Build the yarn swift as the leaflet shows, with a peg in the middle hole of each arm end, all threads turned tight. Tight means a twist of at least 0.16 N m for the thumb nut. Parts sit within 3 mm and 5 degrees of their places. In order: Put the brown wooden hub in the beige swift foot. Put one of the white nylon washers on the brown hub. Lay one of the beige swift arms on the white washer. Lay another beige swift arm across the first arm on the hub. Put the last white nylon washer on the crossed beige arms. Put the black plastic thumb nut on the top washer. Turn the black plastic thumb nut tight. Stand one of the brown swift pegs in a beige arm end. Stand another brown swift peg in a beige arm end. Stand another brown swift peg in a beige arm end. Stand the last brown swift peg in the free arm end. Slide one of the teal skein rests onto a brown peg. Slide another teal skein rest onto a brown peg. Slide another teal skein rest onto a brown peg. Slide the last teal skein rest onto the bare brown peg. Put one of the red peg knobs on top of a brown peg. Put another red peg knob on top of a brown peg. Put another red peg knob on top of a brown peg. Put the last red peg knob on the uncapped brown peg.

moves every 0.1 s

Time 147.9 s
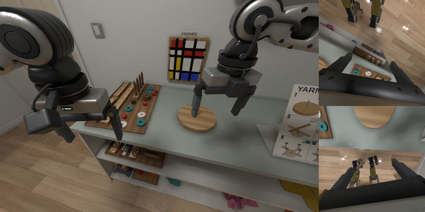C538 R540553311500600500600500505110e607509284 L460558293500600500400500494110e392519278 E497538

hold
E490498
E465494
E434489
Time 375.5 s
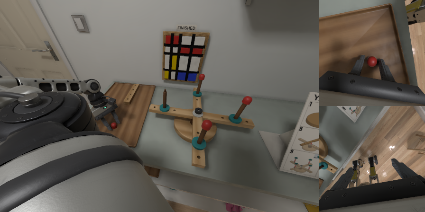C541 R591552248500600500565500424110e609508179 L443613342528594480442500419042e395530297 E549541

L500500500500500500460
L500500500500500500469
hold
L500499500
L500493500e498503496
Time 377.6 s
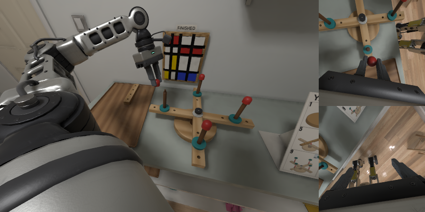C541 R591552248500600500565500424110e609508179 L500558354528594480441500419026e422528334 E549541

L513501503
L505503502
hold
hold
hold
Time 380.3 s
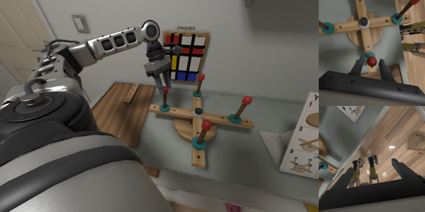C541 R591552248500600500565500424110e609508179 L508566353528594480442500419042e427529337 E549541

L500493500
L500485500
L500471500
L500459500
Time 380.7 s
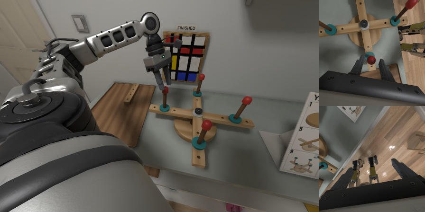C541 R591552248500600500565500424110e609508179 L508559353528594480442500419042e429529338 E549541

L500454500
L500457500
L500468500
L500480500
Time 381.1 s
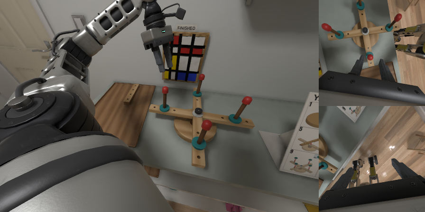C541 R591552248500600500565500424110e609508179 L508541353528594480442500419042e435526341 E549541

L500490500
hold
hold
hold
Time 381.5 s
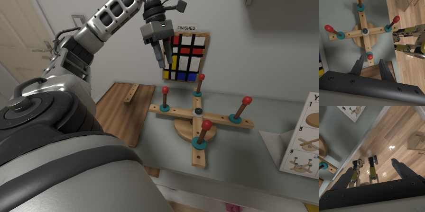C541 R591552248500600500565500424110e609508179 L508538353528594480442500419042e436525342 E549541

hold
hold
hold
hold
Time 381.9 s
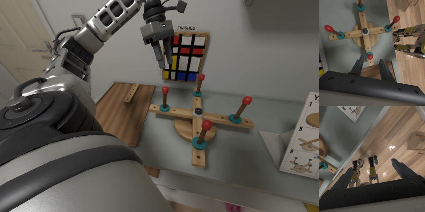C541 R591552248500600500565500424110e609508179 L508538353528594480442500419042e436525342 E549541

hold
hold
hold
hold
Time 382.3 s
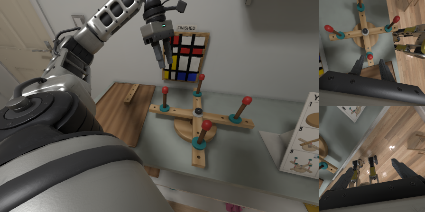C541 R591552248500600500565500424110e609508179 L508538353528594480442500419042e436525342 E549541

done
